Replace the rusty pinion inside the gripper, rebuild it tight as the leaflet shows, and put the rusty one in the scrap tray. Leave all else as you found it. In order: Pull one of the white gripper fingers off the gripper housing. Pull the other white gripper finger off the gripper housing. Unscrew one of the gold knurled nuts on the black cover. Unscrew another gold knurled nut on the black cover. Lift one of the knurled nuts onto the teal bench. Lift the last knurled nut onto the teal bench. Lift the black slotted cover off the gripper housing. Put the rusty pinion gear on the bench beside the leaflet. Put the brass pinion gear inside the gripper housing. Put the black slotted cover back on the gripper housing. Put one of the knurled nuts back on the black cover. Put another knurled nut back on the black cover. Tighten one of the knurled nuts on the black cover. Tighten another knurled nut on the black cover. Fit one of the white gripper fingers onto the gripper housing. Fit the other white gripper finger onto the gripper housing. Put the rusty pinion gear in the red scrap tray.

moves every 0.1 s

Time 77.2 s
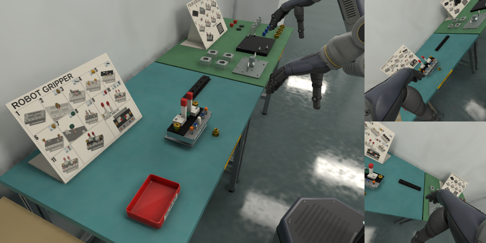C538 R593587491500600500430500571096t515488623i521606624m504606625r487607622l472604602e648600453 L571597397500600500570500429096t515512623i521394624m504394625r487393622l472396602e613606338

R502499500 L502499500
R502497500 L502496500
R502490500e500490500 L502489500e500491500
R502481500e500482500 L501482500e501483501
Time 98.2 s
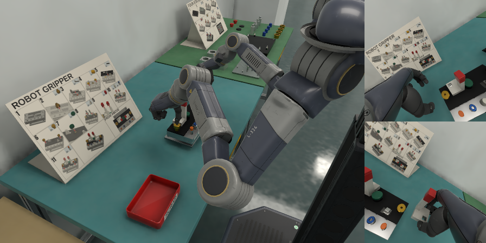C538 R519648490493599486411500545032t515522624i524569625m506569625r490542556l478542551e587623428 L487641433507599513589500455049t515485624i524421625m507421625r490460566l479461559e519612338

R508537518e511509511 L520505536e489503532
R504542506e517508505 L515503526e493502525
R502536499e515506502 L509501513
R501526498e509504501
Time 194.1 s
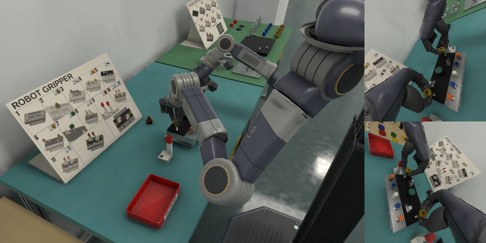C538 R512648474500600499404500472016t516531625i524564626m507563625r490543556l478542551e600633464 L493648438499600500535500406017t515470624i524438626m506439625r490457556l478458551e522615340

hold
hold
L501500500
R501501500501500500500 L500502500500500499500
R501504500 L500503500
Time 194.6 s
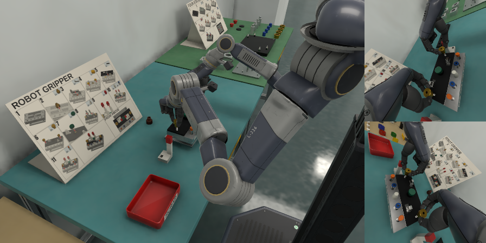C538 R512648474500600500404500472016t516531625i524564626m507563625r490543556l478542551e601633464 L493649438500600500534500406017t515470624i524438626m506439625r490457556l478458551e522615340

R501505500 L501504500
R502505500 L501505500
R502505500t502515495i498491497 L501505500
R501505500 L501505500
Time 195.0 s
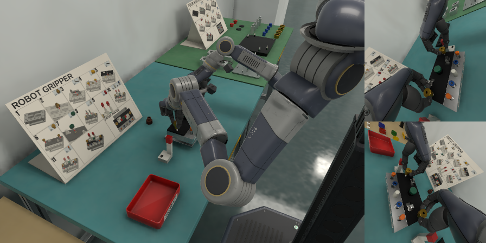C538 R512651474500600500404500472016t516531625i524564626m507563625r490543556l478542551e602634464 L493651438501600500534500406017t515470624i524438626m506439625r490457556l478458551e523615340

R501505500 L501504500
R501503500 L501503500
hold
hold
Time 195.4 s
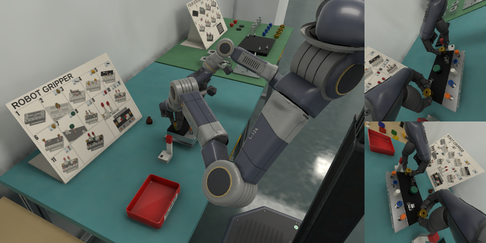C538 R512652474500600500404500472016t516531625i524563625m507562625r490543556l478542551e602634464 L493652438501600500535500406017t515471624i524438626m506439625r490457556l478458551e523616340

R500501499500502500500t501510497i499495498m500495498 L501500499500502500500t501486496m500505498
R500501499500507500500t500502500i500499500m500499500 L501500499500507501500t501487496i498508497m500504498
R500500499500521500500t500501500 L501501500499521501500t501488497
R500501499500535500500 L501501499499535500500
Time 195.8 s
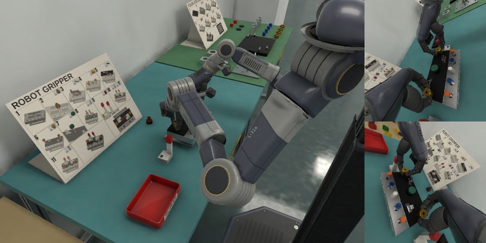C538 R512652474500600500401500487019t515529625i524564626m507562626r490543556l478542551e604634462 L493653438500600499520500402017t515470624i523438626m506439625r490457556l478458551e520613339

R500501499500544500500i500499500m500499500 L500501499500544499500t501484495i499510497m500506498
R501500499500549500500 L500501499500549499500t501481494i499512496m500508497
R500500499500550501500 L500500500500550500500t501481494i498513496
R500500499500549501500t502504499 L500500500500549500500m500509497
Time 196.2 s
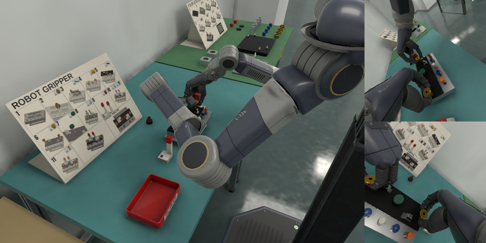C538 R512653474500600500416501554020t514528625i524563626m507563626r490543556l478542551e605634461 L493653438500600499452499412016t515469624i524438626m506438625r490457556l478458551e508604347

R500499499500544500500m500499499 L500500500501544500500e479480537
R499499499501536500500t503501499i499504500m500503499 L500500500501536500500t501486496i498510497m500506498
R499499498501520500500t503499499i499506499m500505499 L500500499500519500500t500495499i500503499m500502499
R500499499500501500500t504499499m500505499 L500500499499501500500t500501500i500499500m500499500
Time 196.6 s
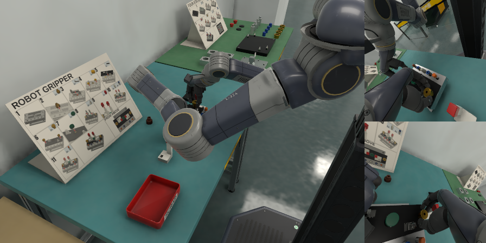C538 R511653473500600500453500588023t516528625i524566625m507565625r490543556l478542551e596633460 L493652438500600501415500447017t516470624i524437626m506438625r490457556l478458551e502597359

R501499500500479500500t502498499i500501500m500503500 L500501499499479500500t499502500i500498500m500498500
R502499500500462500500t500498500m500500501 L501501499500461500500t499503500i500498500m500497500e515516466
R502499500500453500500t498499501 L501500499500452501500t500503500i500498500
R502499500500449501500r500499502l500499501 L502499499500449501500t500501500
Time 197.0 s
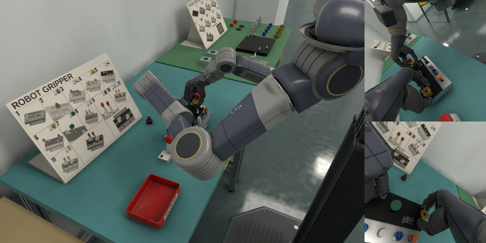C538 R511653473501600500417501555027t517526624i524568625m507568626r490543556l478542551e604634461 L493653438500600499451499413024t515473624i524434626m507435625r490457556l478458551e508603347

R501499500500449501500t498500500r500498506l501498505e509500508 L502499500500450500500
R501499501500451501500r500499504l500499503 L502499501500452500500i500500499
R501499502500452501500r501497504l501499505e488497517 L502499501500452500500
R500499501499451500500r500498504l501499504 L502499501501451500500i500499500m500499500r500502504l500502504
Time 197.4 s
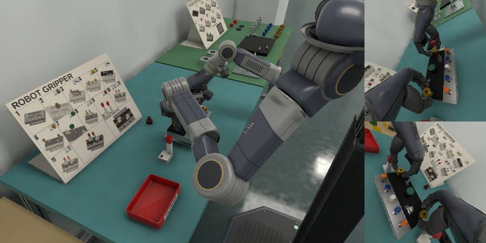C538 R511653473500600501401500483026t515526624i524568625m507567626r490541561l478540555e605634465 L493653437500600499523499403024t515473624i524433625m507434625r490457556l478458551e519612339

R501500502499450500500t500501500 L501499501500449501500t500501500r500501503l500501503
R501500501499447500500r500500502l500500502 L501500501499447501500r500502507l501502506
R501499501500445500500r500500502l500500501 L501500500500445500500m500499500r500500504l500500503
R501499500500445500500r500501502 L501500500499445500500l500500503e506513543
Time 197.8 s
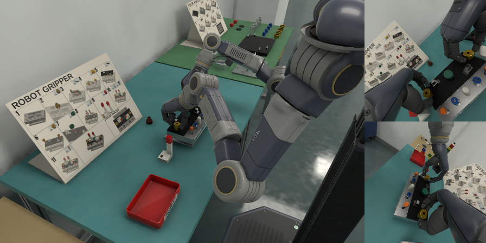C538 R511653474500600501443500418026t515526624i524568625m507567626r490539565l478539559e591629477 L493652438501600501586500449026t515474624i524432626m507433625r490459562l478460556e531624350

R500499500500449500500t500504500i500495500m500495499 L501501499499448500500t500495500i500506499m500505500r500501504l500501503
R500499500500455500500 L501500499499454501500l501501503e489496542
R501499500500468500500t500504500i500495500 L502500499498467500500t500499500i499502500m500501500
Rt500503499i499497499 L502500499499486500500t501495499i499501500m500501499r500500499l501500500
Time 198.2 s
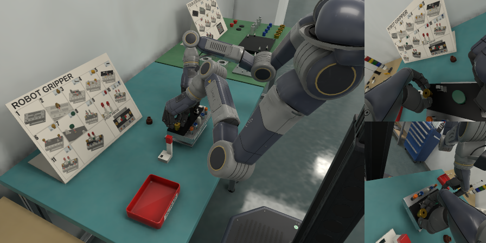C538 R511653474500600500506500400020t516530624i524566626m507563625r490540566l479539559e578620486 L493653438500600501599500512021t514473625i524437625m507436626r490460566l479461560e528624366

R502499500500508500500t500510497i499494498m499496498r500500497l500500498 L502500499499508500500t502487496i499504498m499504497r500500497l500500498
R502500500500529500500t501517494i498490496m499492496 L501500499499529500500t503480494i499508497m499508496l501500497
R502500499500544500500t502517494r500500497l501500497 L501500499499544500500r500500497e507502463
R502499499500551500500t503515495i499490497m500492497r500500497 L501499499500551500500t501482494i499508498m500508497r500500497l501499497
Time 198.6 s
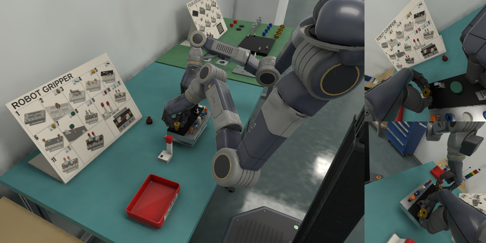C538 R511653474500600500470500405016t513532623i523564625m506562624r490540563l478539557e585625482 L494653438500600500597500476017t516470624i523438624m506437624r490460563l479461557e531625357

R501499499500554500500t505517494i499490497r500500497l501501498 L500499499500554500500r500500497e495490459
R501499499500555500500t505517495r500500497l501501498 L500499499500555500500r500500497l500500498
R501499498500554500500r500500497l500500498 L500500499500555500500m500507498r500500497l500500498
R501499498500552500500l500500498 L500500499501553500500
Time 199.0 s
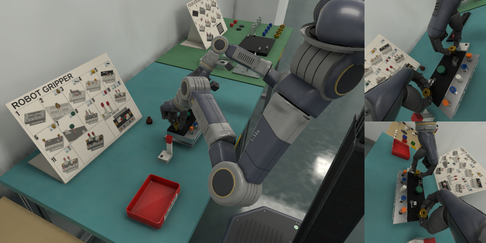C538 R512653474501600500410501457016t514531624i524564625m506561624r490540560l479540554e600633469 L494653438500600499549499413017t516470624i524439625m506438624r490460559l479460554e525618341

R501499498500551501500r500501497l500500498 L499500499501551499500t499482494r500499498l500499498
R500499497501550501500 L499500499500550499500
R499499497501550500500t505518494l500501498e502501487 L499500499500550499500
R499499498500552500500 L498500500500552499500t499483495m500508497r499499499l500499499
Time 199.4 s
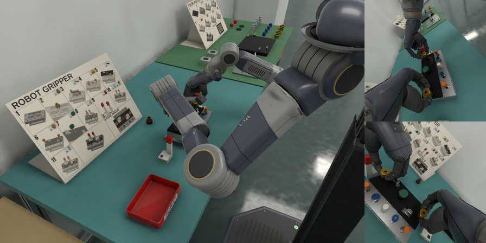C538 R512653474501600500405501532016t514531624i524564625m506561624r490541557l479540552e607635462 L494653438500600499475499403016t516469624i524438625m506437625r490459558l479460552e511605342

R499499498501553501500r500501499e480497494 L498499501501553499500
R498499498501548501500 L499499501501549500500
R498498498501539501500t504514496i499493498m500495498 L499499501500540500500t499487496i499507498m500506498r500499499
R498498499501521500500t502505499i500498500m500498500 L499499501500521499500t499496499i500502499m500502499r501500500
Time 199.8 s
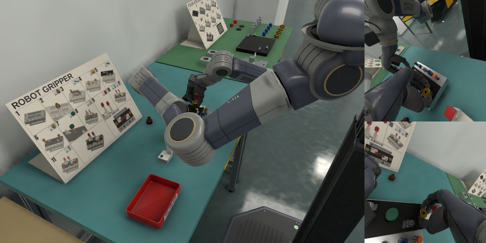C538 R512653474500600500449500586016t514531624i524563625m506561624r490542556l478541551e598633460 L493653438500600500418500443017t516469624i524438625m506437625r490458557l478459552e502597357

R498498499500501500500t500499500i500501500m500501500r500499501 L499499501500501499500t500501500i500499500m500499500
R498499499500479500500t501498500i500503500m500502500 L500499500500479500500t500502500i500498500m500498500r500501501e505506482
R499499499500461500500i500503500m500503500 L501500500500462501500t499503500i499498500m500498500
R500499499500452500500i500501500 L501500500500453501500t500502500
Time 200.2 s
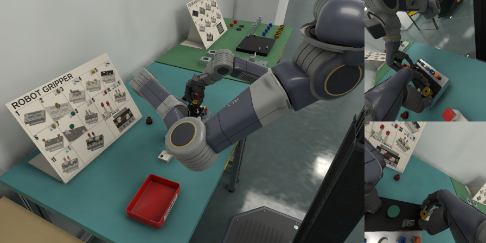C538 R511653473501600499428501570022t514527624i524566625m506564625r491541557l478541551e602634461 L493653438500600500435500424022t516471624i524434625m506434625r490459557l478459551e505600350

R501499500500449501500 L501499500500449500500e522516465
R501499500500450501500e510500509 L502498500500450500500
R501499501500451501500 L502499500500452500500
R501500502500452501500t499501499e489498516 L502500501500452500500i500502500
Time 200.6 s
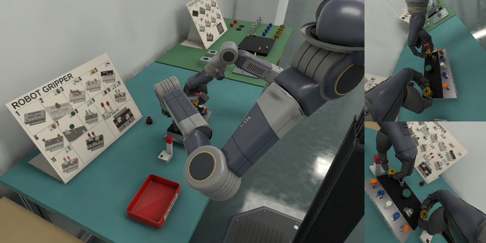C538 R511653473501600500400501502022t515527624i524566625m506565625r491541557l478541551e606634464 L493653437500600499505499400023t516472624i524434625m506434625r490459557l478459551e515607338

R501500501500452501500 L502499501500452500500e528530505
R501500501500451500500 L501499501500451500500i500500499r500500501l500501501
R501499500499448500500 L500499501500448501500i500499500
R500499500499446500500 L501500500499446501500e519525538
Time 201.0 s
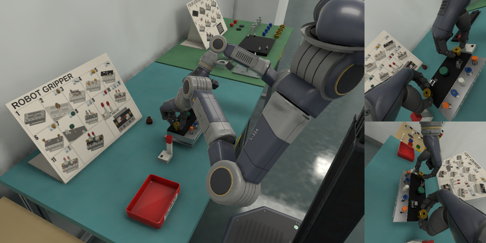C538 R511653474500600500426500433022t514528623i524566625m506565625r491541557l478541551e596631473 L493653438500600500572500430024t516473624i524435625m506434625r490459558l478459552e527620344

R500499500500445500500 L501501500499445500500
R500499501500448499500t501498501i500498501m500500501r500499509l501498508 L501501500499447500500t499501500i500504500m500504500r500501508l501501507e497506546
R501499500500454499500t501503500i499499500m500499500r500500508 L501501499499453500500t500496500i500502500m500502500
R501499500500465500500t502510498i499495498m500496498r499501504l500499504 L501500499499464501500t500489498i499504499m500505499r500500504l501500504
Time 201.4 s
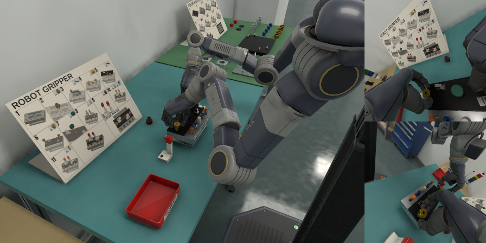C538 R511653474500600500494500400023t515527624i524566626m506565625r491540564l479539557e580622485 L493653438500600501600500501022t515473624i524436625m506436625r490460564l479461558e528624363

R501499499500482500500t502517496i498491497m500492497r499501498l500501498 L502500499499482500500t501481495i499507498m500507497r500499498l500500498
Rt502515495 L502500499499495500500t502480494i499507497m499508496r500500497
Rt501510497r500500497l501501498 Lt503481494i499507498m499510496r500500497l500500498
Rt501511497r500500497l501501498 Lr500500497l501499498
